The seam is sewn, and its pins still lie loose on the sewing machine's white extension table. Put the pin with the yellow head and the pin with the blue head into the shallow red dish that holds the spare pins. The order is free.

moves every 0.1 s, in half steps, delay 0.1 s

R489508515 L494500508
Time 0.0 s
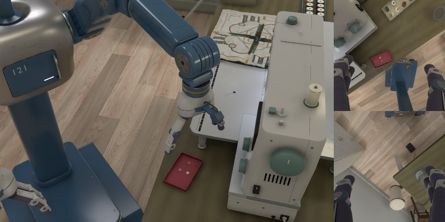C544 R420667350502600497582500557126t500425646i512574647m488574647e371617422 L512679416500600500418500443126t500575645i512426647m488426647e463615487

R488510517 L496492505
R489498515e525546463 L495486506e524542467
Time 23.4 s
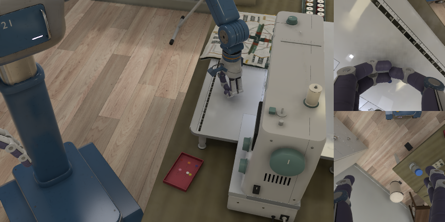C544 R420630351501600497582500557126t500425646i512574647m488574647e370577424 L545722505502600499459501591000t500508629i512495630m488496631e504610558

L440484427502526501500
L438492418500532500500
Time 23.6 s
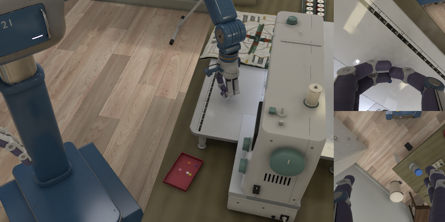C544 R420630351501600497582501557126t500425646i512574647m488574647e370577424 L540719497501600500466501594000t500508629i512495630m488496631e504603547

R486522518 L437496415500534500500
L437498415500534500500
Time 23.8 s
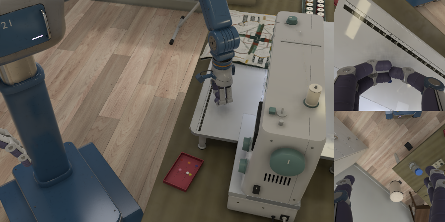C544 R420630351502600497582500557126t500425646i512574647m488574647e370577424 L534719486502600500478500597000t500508629i512495630m488496631e502598533

L435498414499534502500
L438498413499534502500
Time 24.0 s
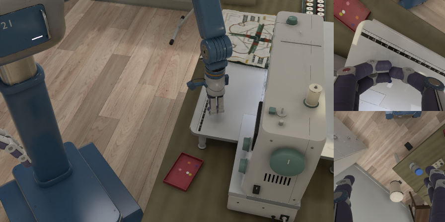C544 R420630351502600497582501557126t500425646i512574647m488574647e370577424 L527719476502600500490500600000t500508629i512495630m488496631e498594519

L440498410499536502500
L441502406497536501500
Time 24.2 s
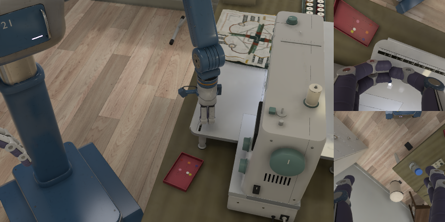C544 R420630351502600497582501557126t500425646i512574647m488574647e370577424 L521719466501600501503499600000t500508629i512495630m488496631e492593506

L441514406497536501500
L445530416498536499500
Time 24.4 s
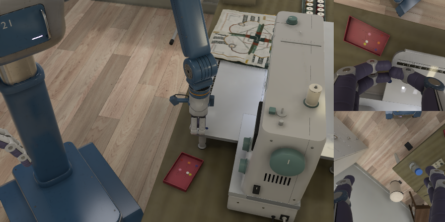C544 R420630351502600497582500557126t500425646i512574647m488574647e370577424 L515720456501600500516499599000t500508629i512495630m488496631e485593494

L456558432497536501500
L469580451497534501500
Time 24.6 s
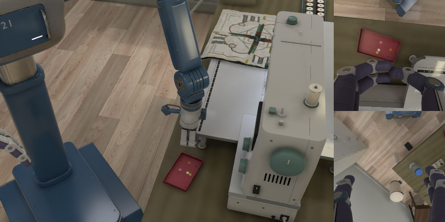C544 R420630351502600497582500557126t500425646i512574647m488574647e370577424 L509724447502600500529499596000t500508629i512495630m488496631e480599484

L484580477497526501500
R488522521505500504500 L492570492497518501500
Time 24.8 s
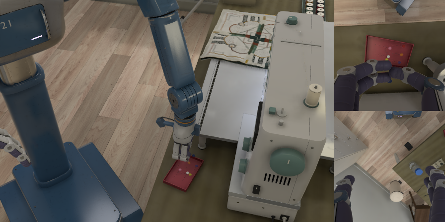C544 R420630351502600497582500557126t500425646i512574647m488574647e370577424 L507734442501600501540499592000t500508629i512495630m488496631e478607479

L497548501498510499500
L498528504
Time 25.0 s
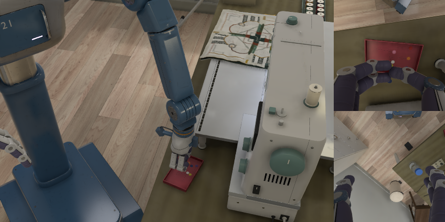C544 R420630351501600497582501557126t500425646i512574647m488574647e370577424 L506741441500600500545500589000t500508629i512495630m488496631e479612478

L498512504498500499500
hold
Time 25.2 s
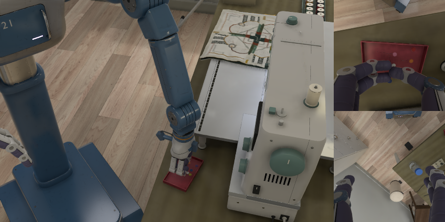C544 R420630351501600497582501557126t500425646i512574647m488574647e370577424 L506743441501600500546500589000t500508629i512495630m488496631e479613477

hold
hold
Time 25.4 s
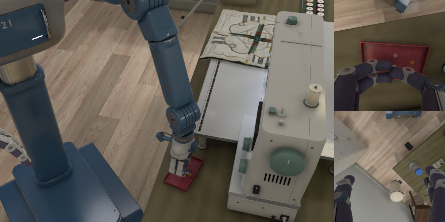C544 R420630351501600497582501557126t500425646i512574647m488574647e370577424 L506744441501600499546500589000t500508629i512495630m488496631e479613477

L495506502
L491516500
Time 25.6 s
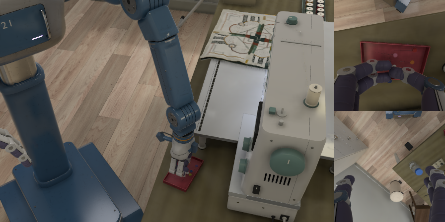C544 R420630351501600497582501557126t500425646i512574647m488574647e370577424 L506744441501600499546500589000t500508629i512495630m488496631e479614477

L491522500m500504497
L492522503502500501500
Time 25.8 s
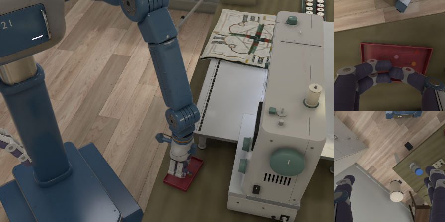C544 R420630351501600497582501557126t500425646i512574647m488574647e370577424 L505746441501600500546500589000t500508629i512495630m488496631e479616476

L494516504
L497510503
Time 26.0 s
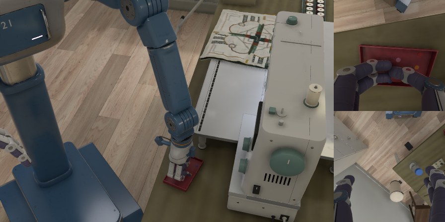C544 R420630351501600497582501557126t500425646i512574647m488574647e370577424 L505749441500600500546500589000t500508629i512495630m488496630e478618476

hold
hold
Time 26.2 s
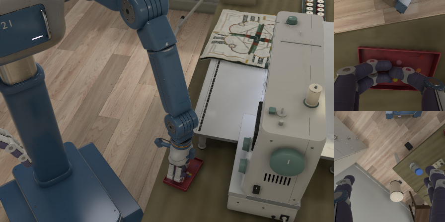C544 R420630351501600497582501557126t500425646i512574647m488574647e370577424 L505750441500600500546500589000t500508629i512495630m488496630e478619475

hold
Lt500498499i500501500m500502499
Lt500501500i500501500m500501500
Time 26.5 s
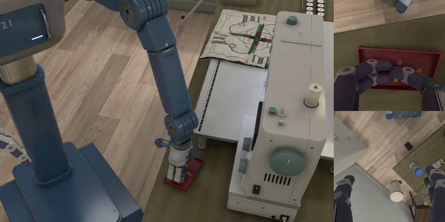C544 R420630351501600497582501557126t500425646i512574647m488574647e370577424 L505750441500600500546500589000t500508629i512495630m488496630e478619475

Lt500502500i500498500m500498500
Lt500505500i500495500m500495500
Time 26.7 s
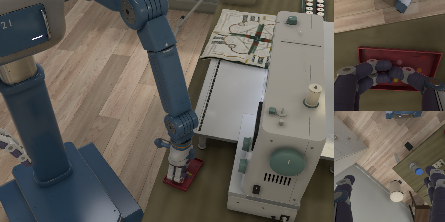C544 R420630351501600497582501557126t500425646i512574647m488574647e370577424 L505750441500600500546500589000t500508629i512496630m488496631e478619475

Lt500507500i500490500m500490500
Lm500491500
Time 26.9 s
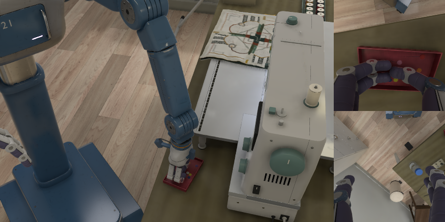C544 R420630351501600497582501557126t500425646i512574647m488574647e370577424 L505750441500600500546500589001t500511629i512493630m488493630e478619476

hold
hold
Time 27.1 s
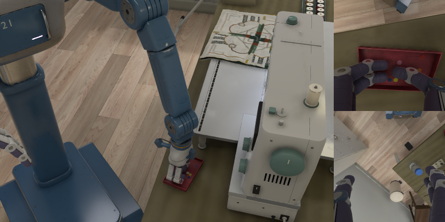C544 R420630351501600497582501557126t500425646i512574647m488574647e370577424 L505750441500600500546500589011t500515629i512487630m488487630e478619476

hold
hold
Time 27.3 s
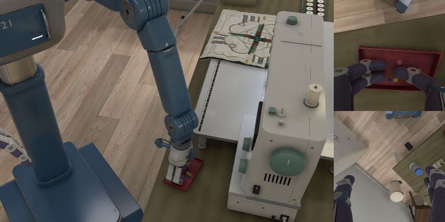C544 R420630351501600497582501557126t500425646i512574647m488574647e370577424 L505750441500600500546500589013t500516629i512486630m488485630e478619476

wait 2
L498492504
L498484504
L498470504
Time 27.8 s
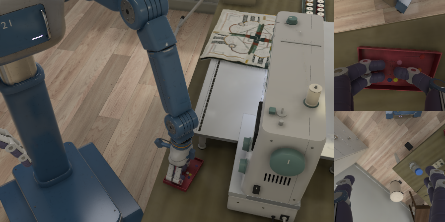C544 R420630351501600497582501557126t500425646i512574647m488574647e370577424 L505749441500600500546500589013t500516629i512486630m488485630e478618476

L498456504
L498442505
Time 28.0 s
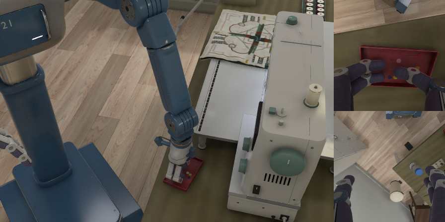C544 R420630351501600497582501557126t500425646i512574647m488574647e370577424 L505744441500600500546500589013t500516629i512486630m488485630e478614476

L496430505
L490424507t500512501i500488500m500488500
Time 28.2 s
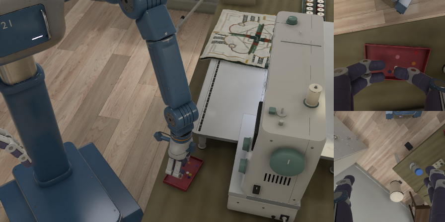C544 R420630351501600497582501557126t500425646i512574647m488574647e370577424 L504739441500600500546500589013t500516629i512486630m488485630e477607478

L481422509t500514502i500486500m500487500
L474432510
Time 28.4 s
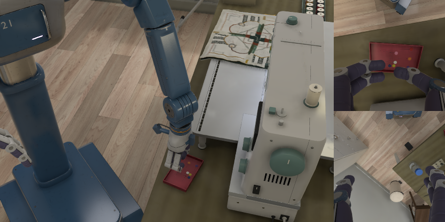C544 R420630351501600497582501557126t500425646i512574647m488574647e370577424 L503731441500600500546500589023t500521630i512481630m488481631e475600480

R485520519 L474446510m500494500
L476464509t500502500
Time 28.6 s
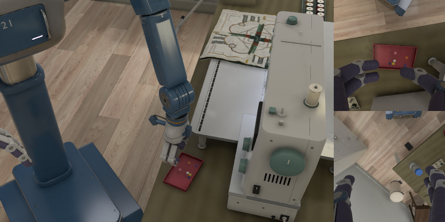C544 R420630351501600497582501557126t500425646i512574647m488574647e370577424 L500724442500600500546500589038t500528631i512473630m488474631e473594481

L483478508t500500499
L490488507
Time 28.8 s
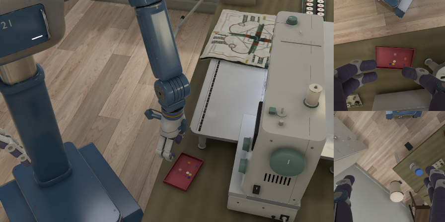C544 R420630351501600497582501557126t500425646i512574647m488574647e370577424 L498720443500600500546500589040t500530631i512472630m488472631e471591482

hold
hold
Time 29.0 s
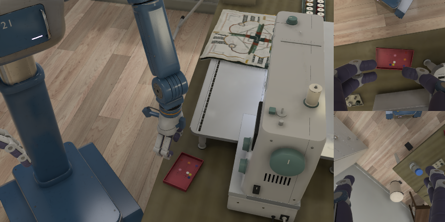C544 R420630351501600497582501557126t500425646i512574647m488574647e370577424 L497720443500600500546500589040t500529630i512472630m488472631e471591482

hold
hold
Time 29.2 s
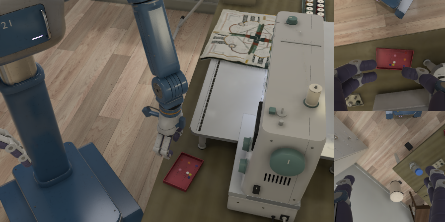C544 R420630351501600497582501557126t500425646i512574647m488574647e370577424 L497720443500600500546500589040t500529630i512472630m488472631e471591482

hold
hold
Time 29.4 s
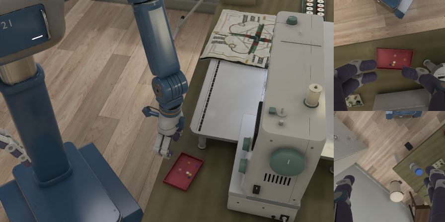C544 R420630351501600497582501557126t500425646i512574647m488574647e370577424 L497720443500600500546500589040t500529630i512472630m488472631e471591482

hold
hold
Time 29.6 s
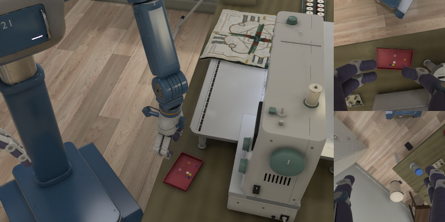C544 R420630351501600497582501557126t500425646i512574647m488574647e370577424 L497720443500600500546500589040t500529630i512472630m488472631e471591482

hold
hold
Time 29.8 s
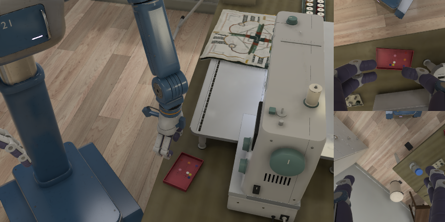C544 R420630351501600497582501557126t500425646i512574647m488574647e370577424 L497720443500600500546500589040t500529630i512472630m488472631e471591482

done
